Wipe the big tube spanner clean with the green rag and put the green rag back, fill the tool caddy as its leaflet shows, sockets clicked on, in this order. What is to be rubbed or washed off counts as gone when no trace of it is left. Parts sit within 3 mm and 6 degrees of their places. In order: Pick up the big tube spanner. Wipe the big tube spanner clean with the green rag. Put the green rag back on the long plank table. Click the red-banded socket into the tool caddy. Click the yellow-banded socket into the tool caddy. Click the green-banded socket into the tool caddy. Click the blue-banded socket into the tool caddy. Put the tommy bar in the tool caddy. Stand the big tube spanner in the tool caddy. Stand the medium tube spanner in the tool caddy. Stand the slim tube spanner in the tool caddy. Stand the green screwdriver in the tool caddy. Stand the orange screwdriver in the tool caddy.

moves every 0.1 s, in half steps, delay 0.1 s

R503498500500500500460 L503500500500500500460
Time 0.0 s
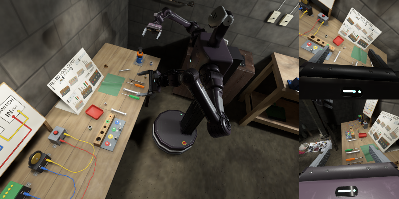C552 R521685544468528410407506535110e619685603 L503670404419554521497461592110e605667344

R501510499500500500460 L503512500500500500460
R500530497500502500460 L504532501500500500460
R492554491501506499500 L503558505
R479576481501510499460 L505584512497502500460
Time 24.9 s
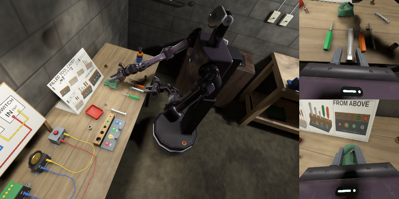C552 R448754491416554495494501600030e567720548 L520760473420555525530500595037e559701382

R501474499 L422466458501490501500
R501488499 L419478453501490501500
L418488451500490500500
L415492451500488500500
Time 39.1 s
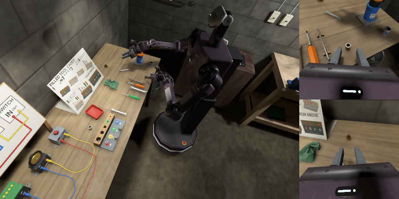C552 R467740546417556498498501600030e596721576 L529760514443559558571500570040e566716393

hold
R503498497
L501498499
L497500503500498500500
L488504511500494500500
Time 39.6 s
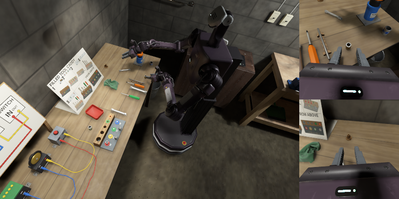C552 R467740546417556498498501600030e596721576 L529760514443559558571500570040e566716392

L480512520500488500500
L475518526501480501500
L474524523501478501500
L481528515500484500500
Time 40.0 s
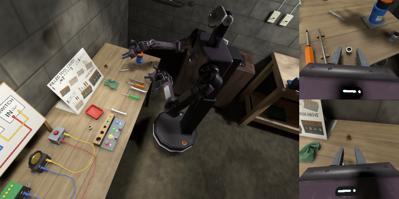C552 R467740546417556498498501600030e596721576 L523764519437559551563500578040e565718400

L491528508499490501500
L495524503
L497518500
hold
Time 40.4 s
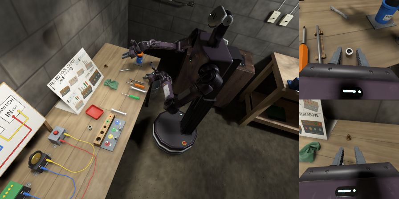C552 R467740546417556498498501600030e596721576 L521770521434558547558501582040e564720407

hold
L503498500501500499460
hold
L503498497500500500500
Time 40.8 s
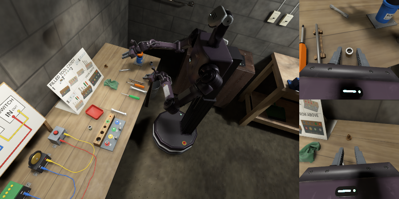C552 R467740546417556498498501600030e596721576 L521771521434559547558500582040e565720408

hold
hold
hold
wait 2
L501478499
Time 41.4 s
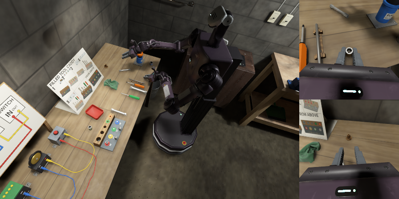C552 R467740546417556498498501600030e596721576 L521771521434559547558500582019e565720407

L501458499
L501452499
L503458497
L501474499
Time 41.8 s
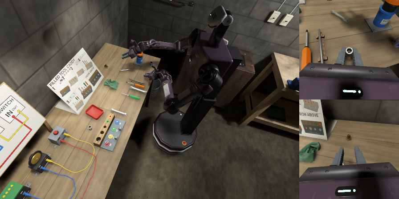C552 R467740546417556498498501600030e596721576 L521764521434559547558500582019e564719406

hold
L501498499
hold
L502496494
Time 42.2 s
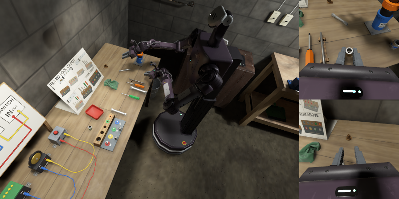C552 R467740546417556498498501600030e596721576 L521761521434559547558500582019e563718406

L496494478
L486492458
L476490431500498500500
L469492408
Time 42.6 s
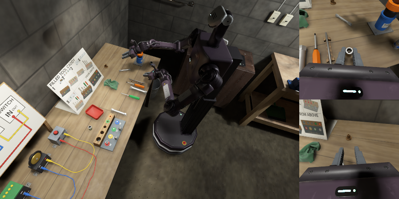C552 R467740546417556498498501600030e596721576 L518759514434559547558500582019e564718401

L464492402501498501500
L465494400
L465494400500498500500
L464494402
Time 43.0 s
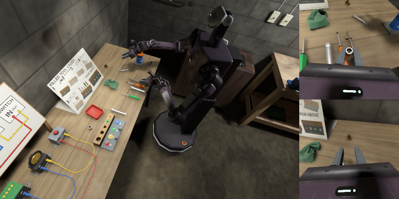C552 R467740546417556498498501600030e596721576 L510758493433558546556500583019e568712383

L464494402500498500500
L463496400500496500500
L465496400
L465496400500498500500
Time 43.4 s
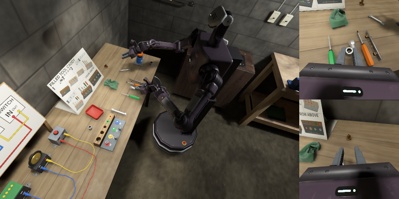C552 R467740546417556498498501600030e596721576 L502757471432559544554500584019e575704368

L463496400
L463496400499498501500
L464496402499496501500
L464496402500496500500
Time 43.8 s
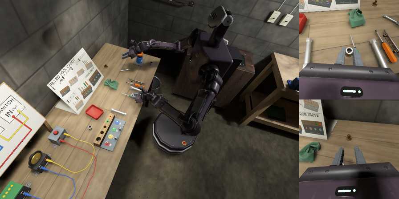C552 R467740546417556498498501600030e596721576 L494757449431559543553500585019e582694358

L463496400
L464498402500498500500
L464498402
L464498402500498500500
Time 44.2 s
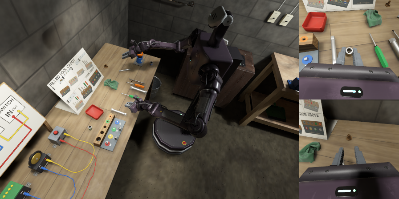C552 R467740546417556498498501600030e596721576 L486756427431559542552500586019e587687352

L464500402500496500500
L464498402
L464500402499498501500
L464502402499498501500
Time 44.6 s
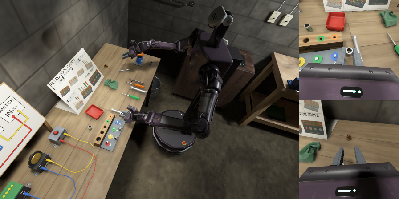C552 R467740546417556498498501600030e596721576 L477756404430559541550500587019e590683350

L464502402
L464502404500496500500
L465506407
L468510410
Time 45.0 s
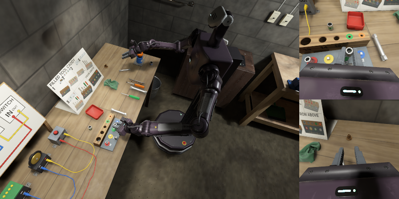C552 R467740545417556498498501600030e596721576 L469758383429558539548500587019e588683350

L477514432
L488516460
L496508483499498501500
hold
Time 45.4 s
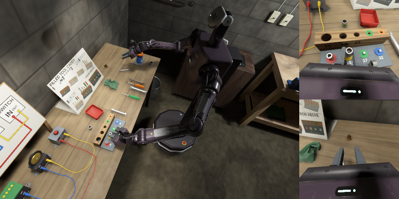C552 R467740545417556498498501600030e596721576 L464761369429559539548500588019e583685353

L501496501
hold
hold
hold
hold
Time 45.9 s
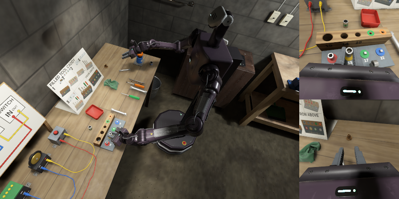C552 R467740546417556498498501600030e596721576 L464761369429558539548500588019e583685353

L503496503
L503496505
hold
hold
hold
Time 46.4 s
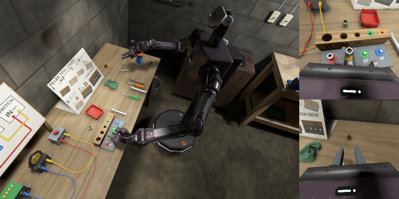C552 R467740545417556498498501600030e596721576 L464761369428558538548500588019e583685353

L501504501500500497500
L500512503
L500514503
L503514503
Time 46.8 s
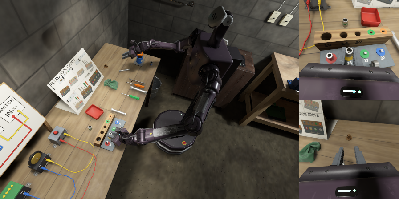C552 R467740545417556498498501600030e596721576 L464763370429559539548500588019e582686354

L503514503
L504516501
L504520501
L504524501
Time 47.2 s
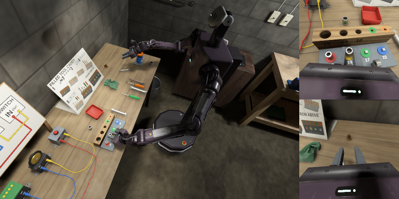C552 R467740546417556498498501600030e596721576 L464765370429558539548500588019e581688355

L504524501
hold
hold
hold
L504504501
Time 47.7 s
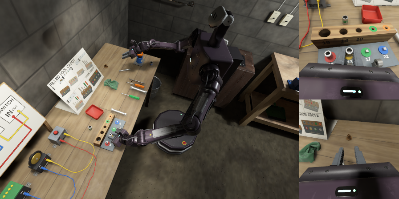C552 R467740546417556498498501600030e596721576 L464766370428558539548500588019e580689356

L504496501
L504494501
hold
hold
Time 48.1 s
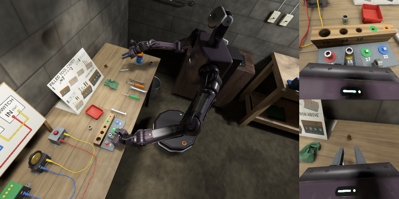C552 R467740545417556498498501600030e596721576 L464766370429559539548500588019e581688355

hold
L504496501
L504498501500500500510
hold
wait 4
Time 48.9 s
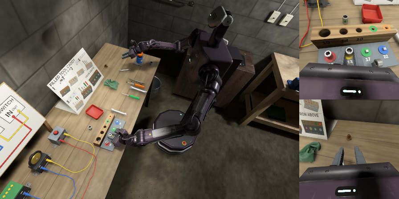C552 R467740546417556498498501600030e596721576 L464766370429559539548500588028e581688355

hold
hold
R503478503 L504480501
R503456503 L507460498500500500515
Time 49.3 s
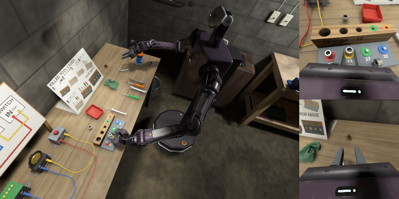C552 R467740545417556498498501600030e596721576 L464766370429559539548500588029e581688355

R503430503e474500490 L511440494500498500500
R503416503e465500482 L512428492500494500500
R503428505e464498484 L519422482500484500500
R502452504e471498488 L526424470501476499500
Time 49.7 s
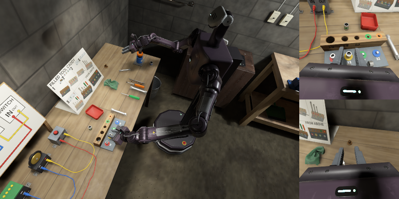C552 R467724546417556498498501600030e592720575 L466753368428559536544500590039e586682351

R503476503 L530438466503470497500
L529452464503466497500
L530466463501466499500
L529472461501466499500
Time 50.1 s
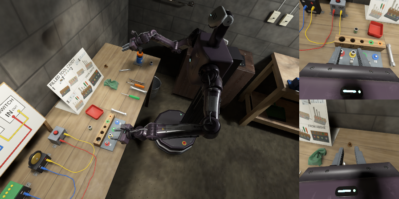C552 R467720546417556498498501600030e589720573 L472740360423560519521498598044e597673346

L529478461501466499500
L530484463501466499500
L532494461503466497500
L532500461503466497500
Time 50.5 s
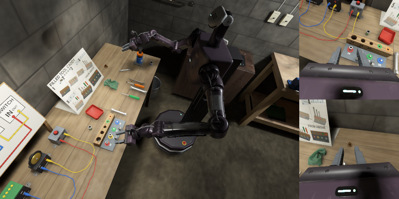C552 R467720546417556498498501600030e589720573 L479737351421562499495496600044e604666344

L532510464501468499500
L529522467500470497500
L520530478500478497500
L511532491501488499500
